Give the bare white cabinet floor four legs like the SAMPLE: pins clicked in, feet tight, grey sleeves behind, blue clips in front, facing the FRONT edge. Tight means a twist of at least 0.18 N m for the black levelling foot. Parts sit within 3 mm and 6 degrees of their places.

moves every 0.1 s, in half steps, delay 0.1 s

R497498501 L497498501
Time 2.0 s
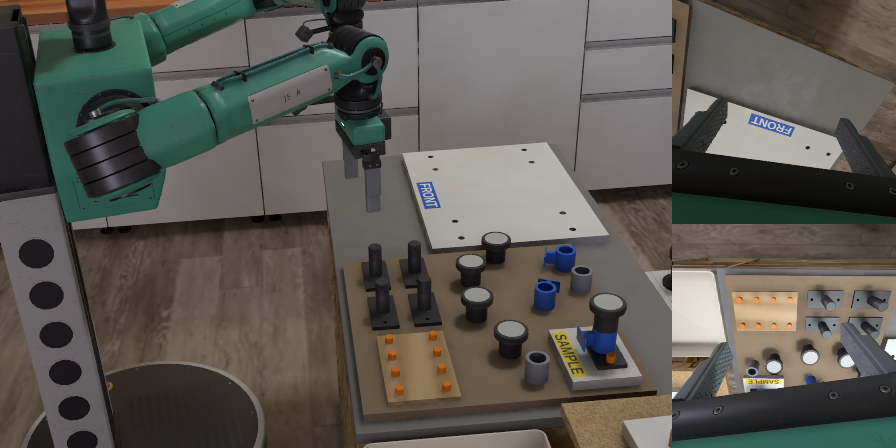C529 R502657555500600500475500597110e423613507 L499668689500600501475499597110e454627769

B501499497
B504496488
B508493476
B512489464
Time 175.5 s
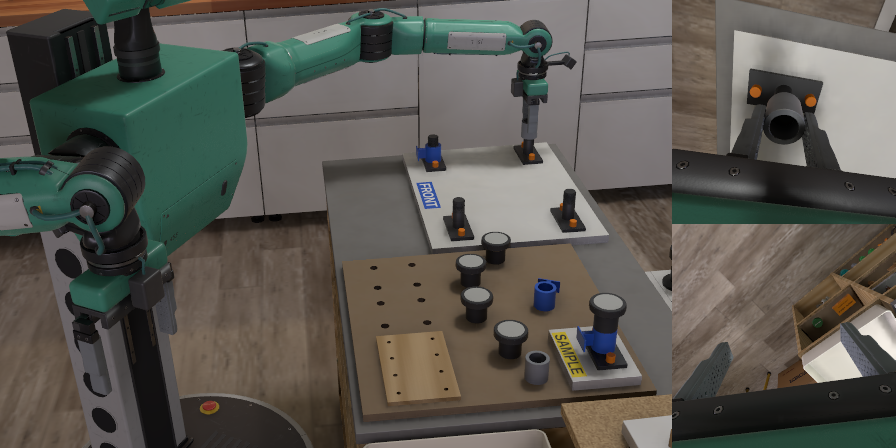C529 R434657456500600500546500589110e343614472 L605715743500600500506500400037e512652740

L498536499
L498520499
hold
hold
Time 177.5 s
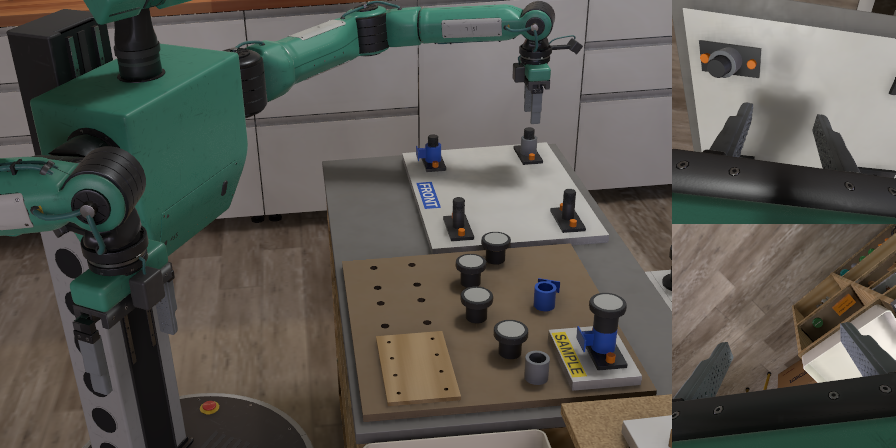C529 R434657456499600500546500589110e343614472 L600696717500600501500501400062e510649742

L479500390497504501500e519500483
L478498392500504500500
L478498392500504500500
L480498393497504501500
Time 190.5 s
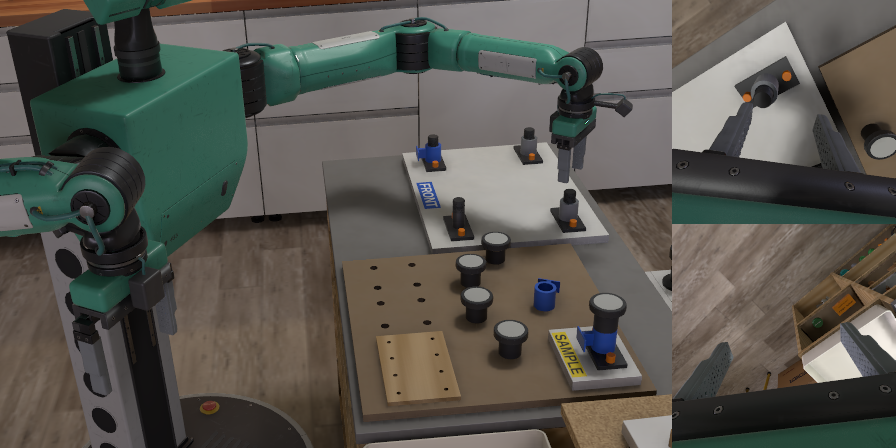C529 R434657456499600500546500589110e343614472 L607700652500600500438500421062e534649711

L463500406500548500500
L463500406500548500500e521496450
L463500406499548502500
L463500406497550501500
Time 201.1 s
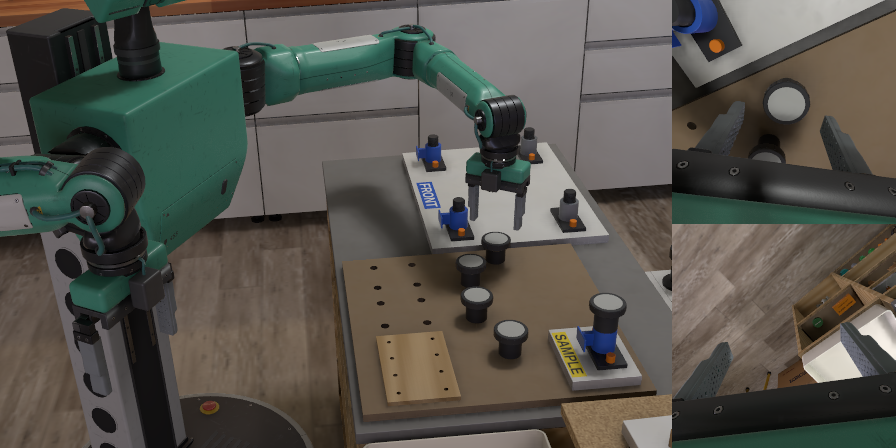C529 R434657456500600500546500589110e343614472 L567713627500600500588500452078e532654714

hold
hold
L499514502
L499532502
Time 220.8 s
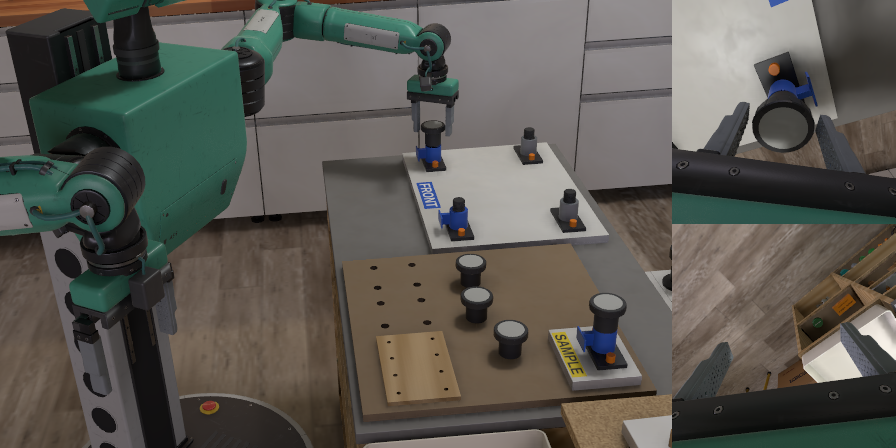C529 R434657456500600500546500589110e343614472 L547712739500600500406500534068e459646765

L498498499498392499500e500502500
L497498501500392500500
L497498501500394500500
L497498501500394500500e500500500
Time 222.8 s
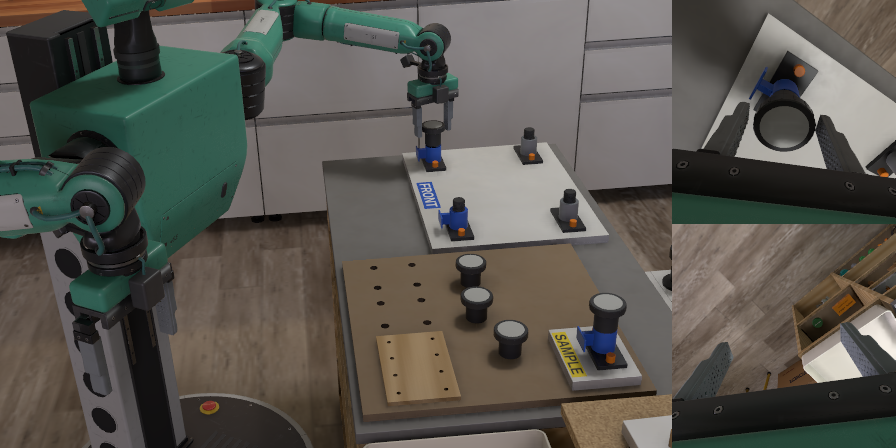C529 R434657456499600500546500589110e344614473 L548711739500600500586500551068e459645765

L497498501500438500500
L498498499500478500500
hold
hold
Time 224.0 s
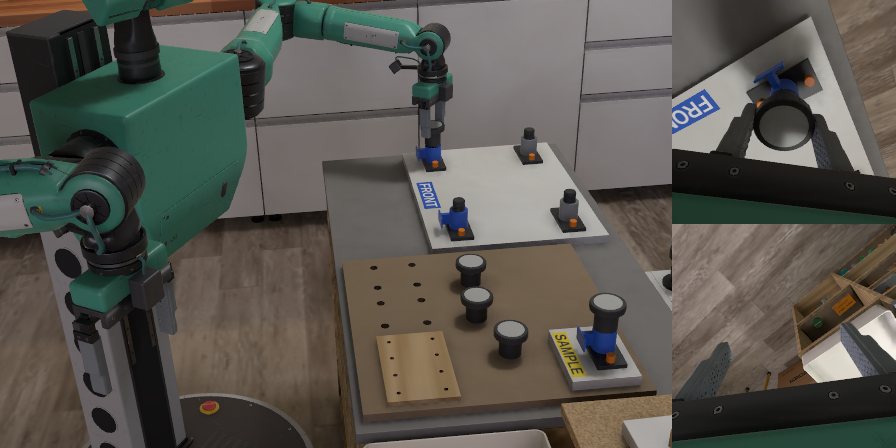C529 R434657456499600500546500589110e344614472 L548711739500600500563500578055e458645765

L497500501500604500500e500504500
L498500499500604500500
L500500500500604500500
L500500500500604500500e500500500
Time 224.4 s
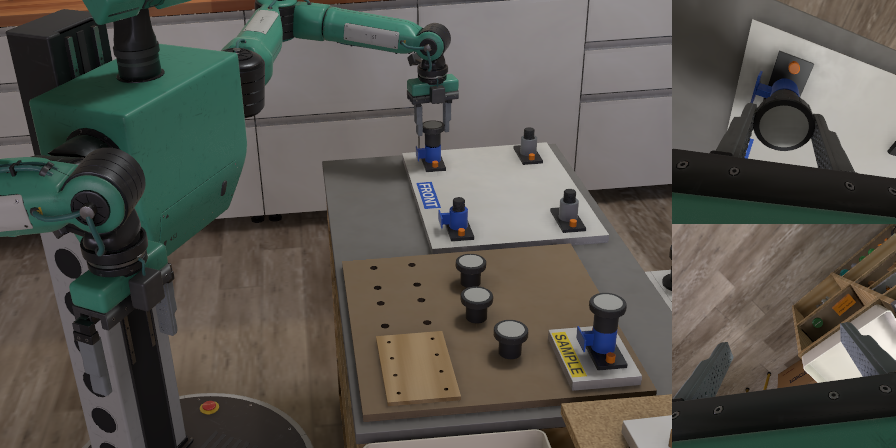C529 R434657456499600500546500589110e344614472 L547711739500600500599500512055e459645765

L500500500499604497500
L498500499499604497500e497506501
L500500500500604500500
L500500500498604499500
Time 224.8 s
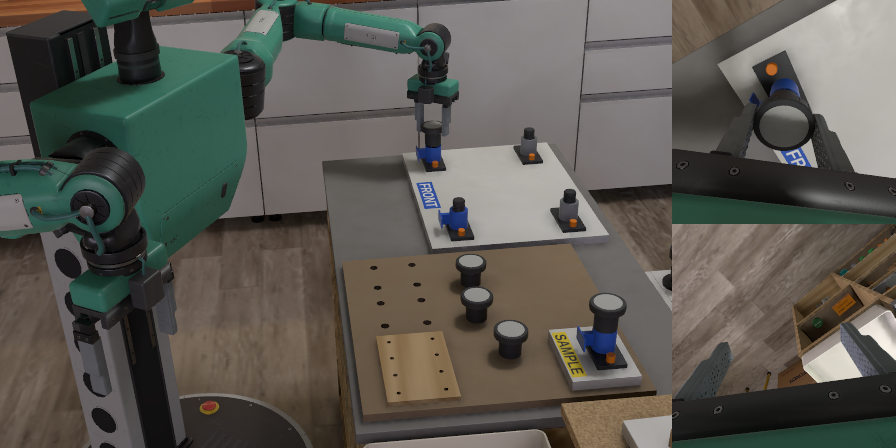C529 R434657456499600500546500589110e344614472 L547711739500600500579500439055e459645765

L498500499498604499500e497504501
L498500499499604497500
L500500500498604499500
L500500500498604499500e497502501
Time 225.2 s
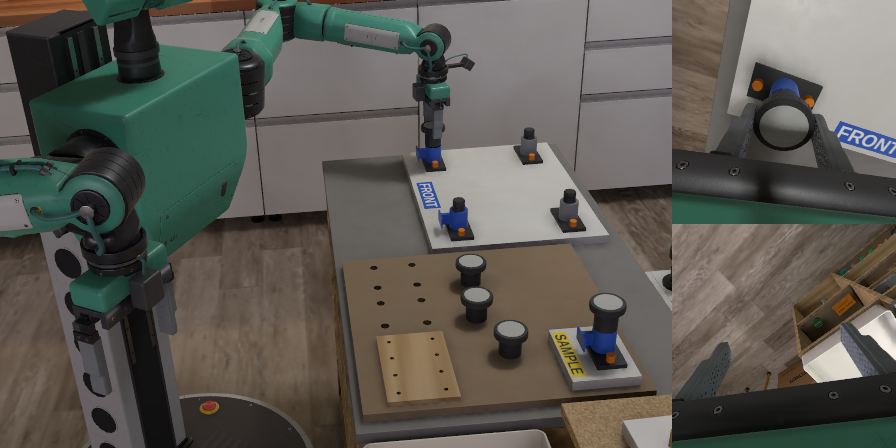C529 R434657456499600500546500589110e344614472 L547712740500600501513501401055e459645765

L498500499498604499500
L498500499498604499500e500504500
L499500497498604499500
L499500497498604499500e500500500
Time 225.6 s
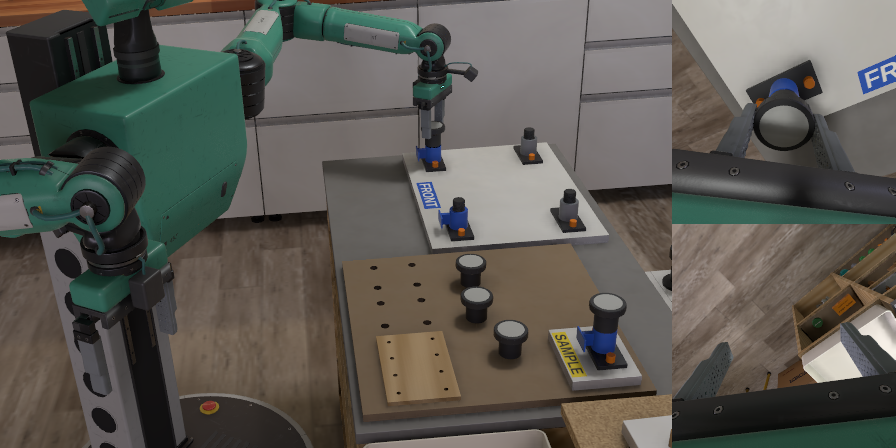C529 R434657456499600500546500589110e344614472 L548712740500600501439501421055e459646765

L499500497498604499500
L498500499500604500500e500502500
L498500499500604500500
L498500499499604502500e502508501
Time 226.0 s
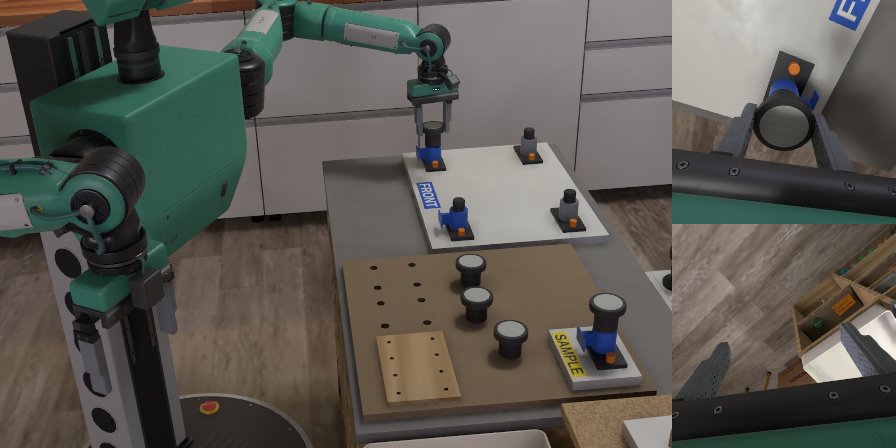C529 R434657456500600500546500589110e344614472 L548712740500600501401500487055e459645765

L498500499499604502500
L498500499500604500500
L498500499500602500500e500502500
L498500499500602500500
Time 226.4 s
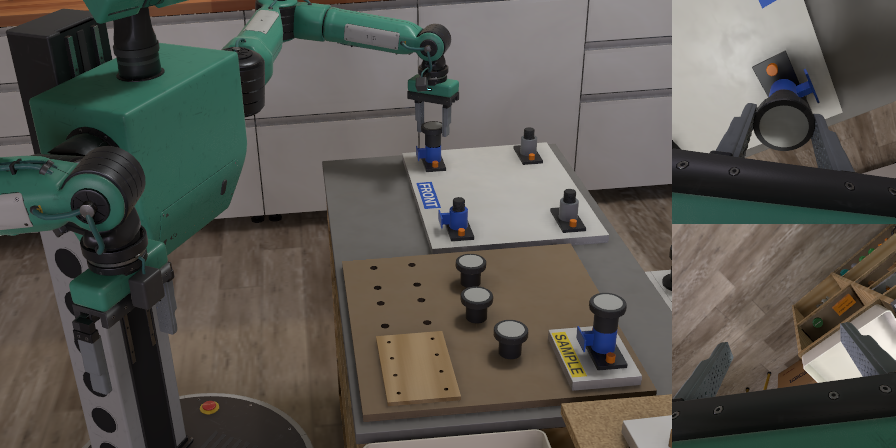C529 R434657456499600500546500589110e344614472 L548712740500600500421500561055e459645765

L498500499500604500500
L498500499500604500500e500500500
L498500499500598500500
L498500499500560500500
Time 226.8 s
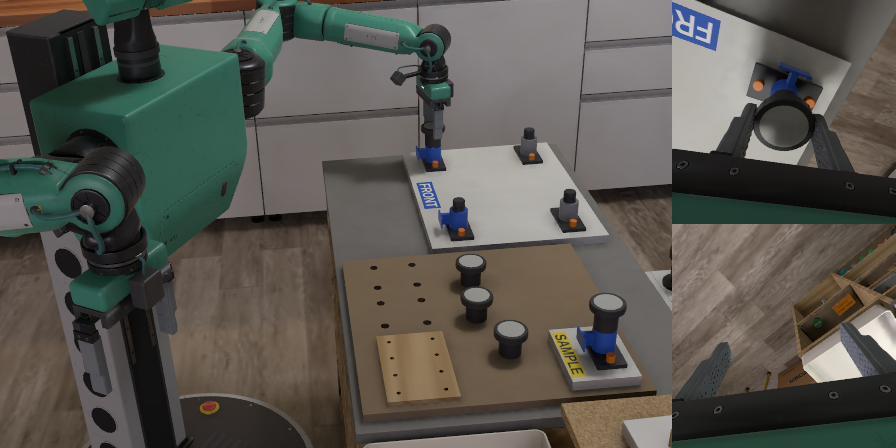C529 R434657456499600500546500589110e344614472 L548712740500600500486500599055e459646765

L498500499500522500500
hold
hold
L498500499500490500513
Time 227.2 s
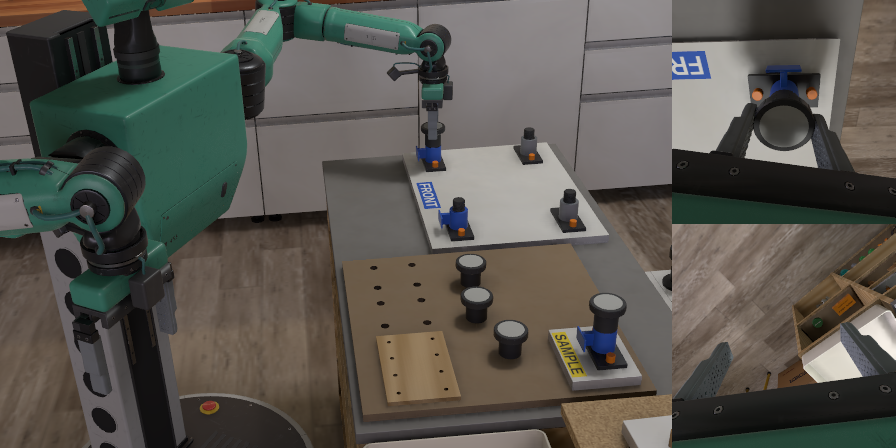C529 R434657456499600500546500589110e344614472 L548712739500600500514500599055e459645765

L498500499500482500500
L499498502500472500500e502508501
L499498502500458500500
L497498501498432499500
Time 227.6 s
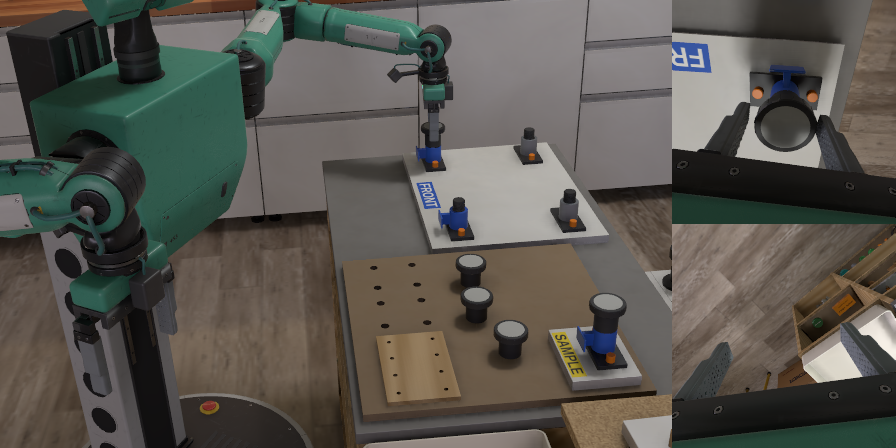C529 R434657456499600500546500589110e344614472 L548712739500600500502500600068e459646765

L497500501500408500500e500502500
L498498499500396500500
L498498499500392500500
L497498501500392500500e500500500
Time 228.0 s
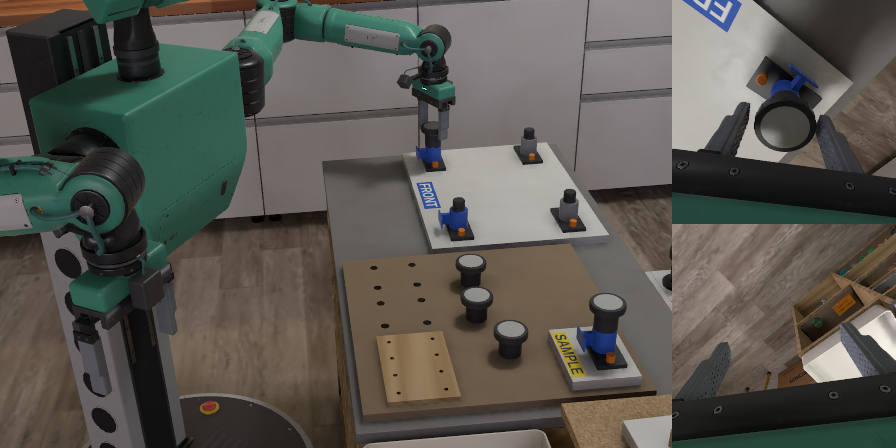C529 R434657456499600500546500589110e343614472 L548712739500600500443500582068e459646765

L499498502500394500500
L499498502500392500500e500500500
L498498499500392500500
L498498499500394500500e500500500
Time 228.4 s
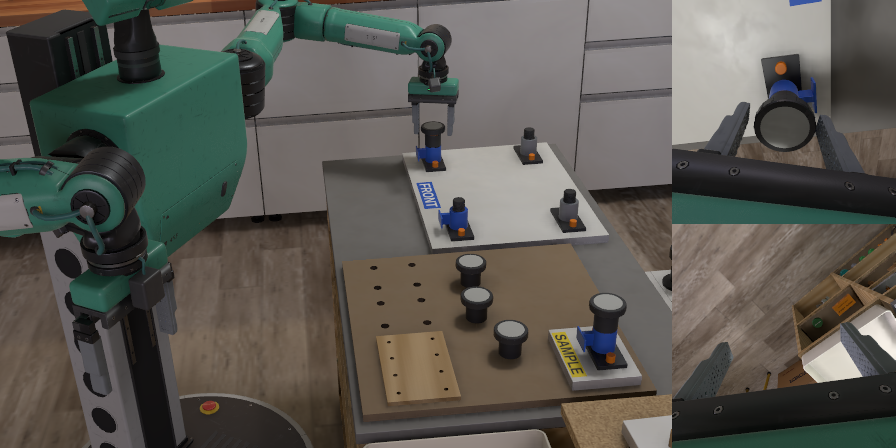C529 R434657456499600500546500589110e344614472 L548712739500600500401500514068e459646765

L497498501500394500500
L499498502500394500500e497502501
L499498502500392500500
L498498499500394500500e502506501
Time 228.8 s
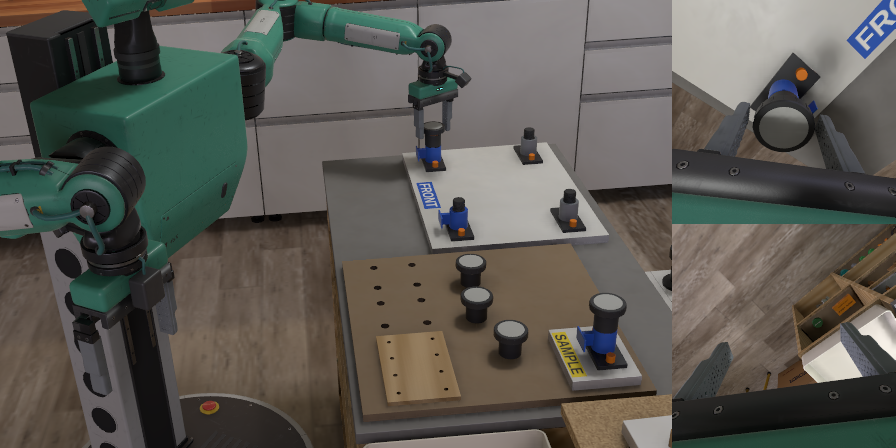C529 R434657456499600500546500589110e344614473 L548712739500600500421500439068e459645765

L498498499500394500500
L498498499501392498500
L497500501500392500500e500504500
L497498501500394500500
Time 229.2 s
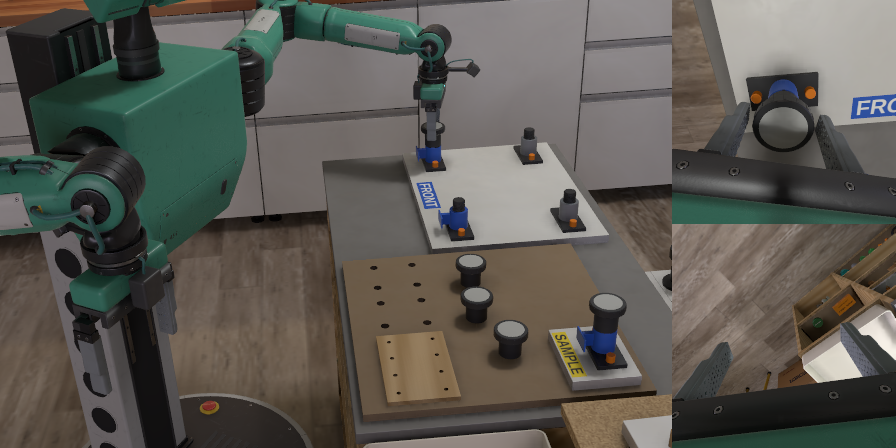C529 R434657456499600500546500589110e343614472 L548712739500600500490500401068e459645765

L499498502500394500500
L500498500500392500500e500496500
L498498499500392500500
L497498501500392500500e500502500
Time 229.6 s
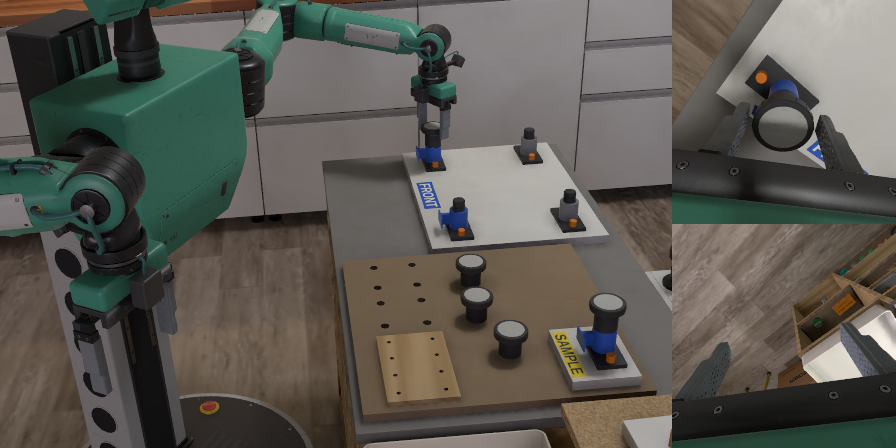C529 R434657456499600500546500589110e344614472 L548712739500600500565500424068e459645765

L497498501500394500500
L497500501500394500500e500502500
L498498499500392500500
L500498500500392500500e502504501
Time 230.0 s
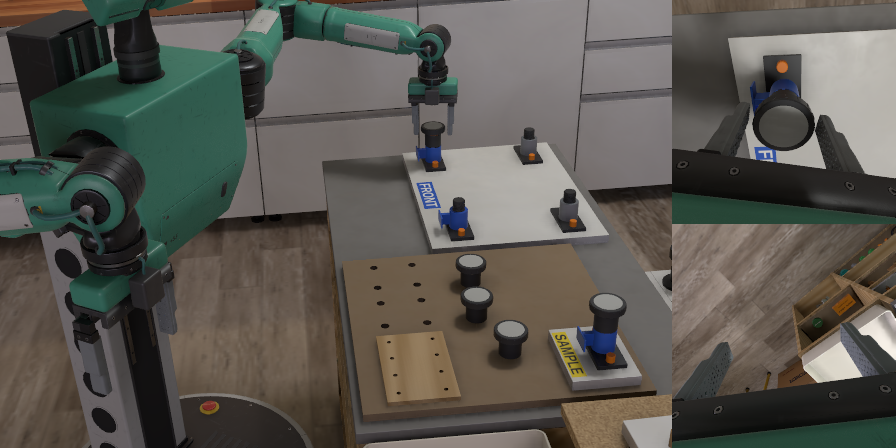C529 R434657456499600500546500589110e344614472 L548712739500600500600500494068e459645765

L500498500500394500500
L497500501500394500500
L496500500500400500500e500504500
L498496499500438500500
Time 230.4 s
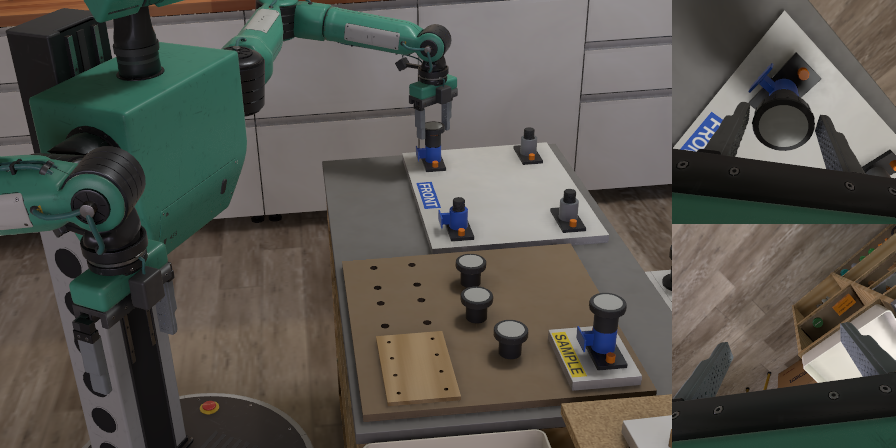C529 R434657456499600500546500589110e343614472 L548712740500600500573500568068e459645765

L500498500498478499500
hold
L497498501500500500500
hold
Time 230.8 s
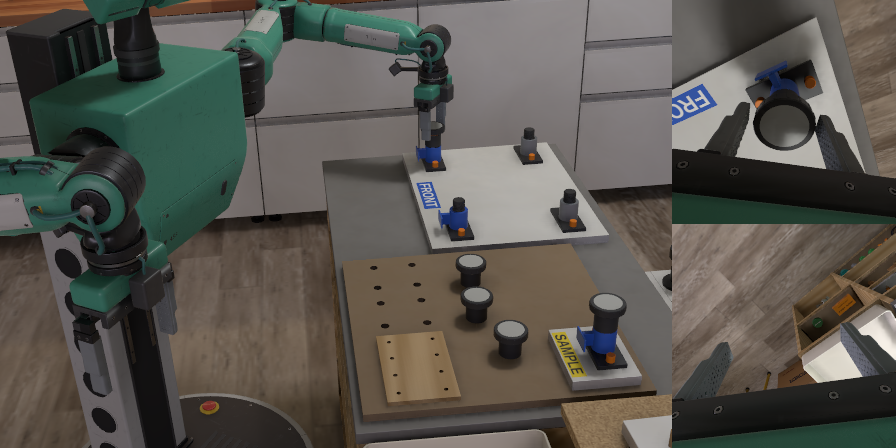C529 R434657456499600500546500589110e344614472 L548712739500600500552500586068e459646765

L497498501500500500476
hold
hold
hold
L498498499500506500500
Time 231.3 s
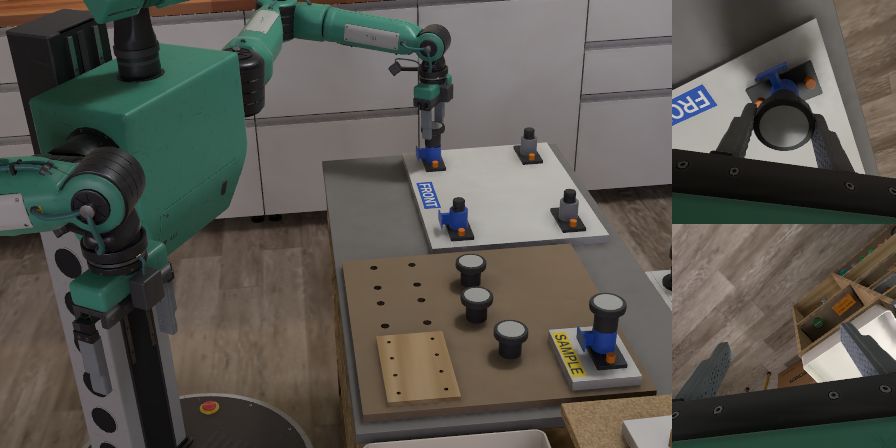C529 R434657456499600500546500589110e344614472 L548712739500600500552500586055e459646765

L498498499500532500500
L498498499500562500500
L498498499500576500500
L498498499500578500500e500502500
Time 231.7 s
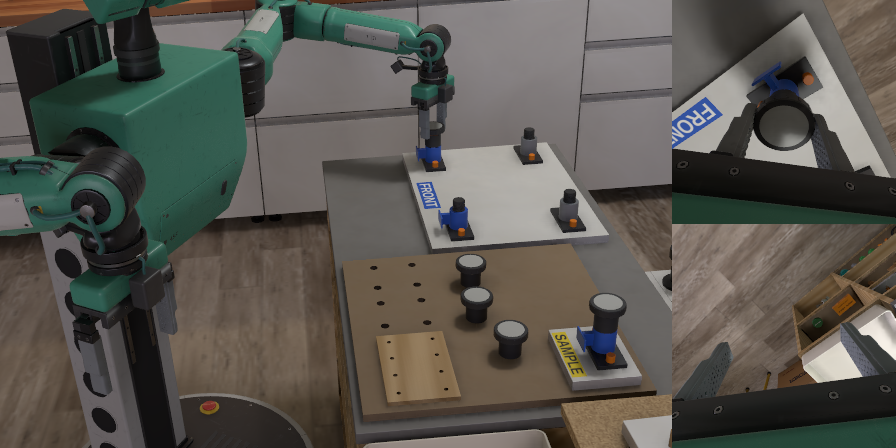C529 R434657456499600500546500589110e344614472 L548712739500600500571500571055e459645765

L499498502500578500500
L499498502500574500500
L498498499501558498500e500502500
L498498499501540498500
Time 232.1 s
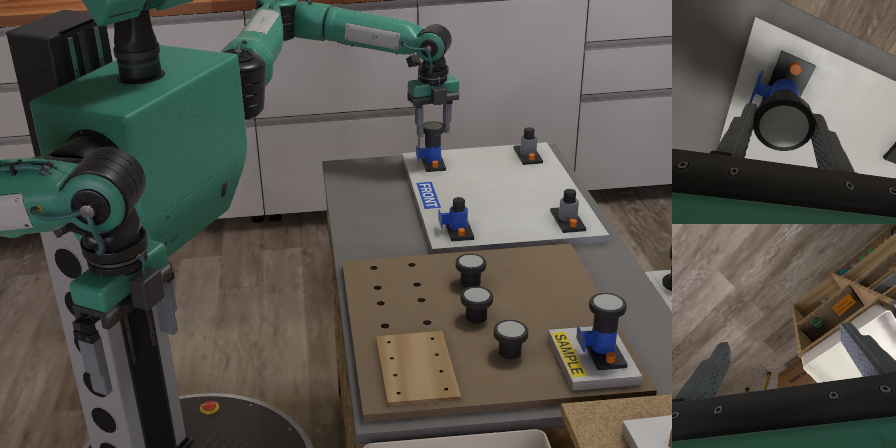C529 R434657456499600500546500589110e344614472 L548712740500600500598500521055e459645765

L499498502500532500500
L499498502500530500500
L500498500501532498500
L498498499501532498500
